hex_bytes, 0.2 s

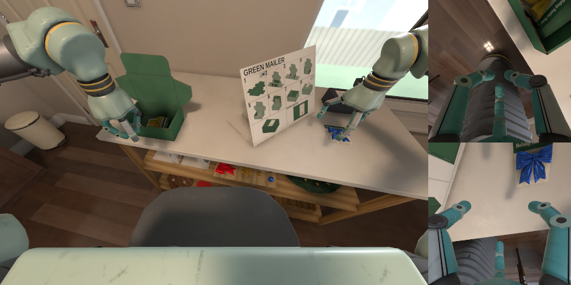R 445 365 370, -1 100 -1, 61 0 -79, 109, tips 0 -63 147, 54 32 146, -54 31 147. L -250 326 289, 0 100 0, 34 0 94, 21, tips 0 19 147, 16 -9 146, -16 -9 146. Base. Head 0 52. Camera 487, 0 79 62, 100 0 0

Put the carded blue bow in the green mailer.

A5A8C18758017FF7193AD800800800800800800800800800800800800800800800D9A800800800800800800800800800800800800800800
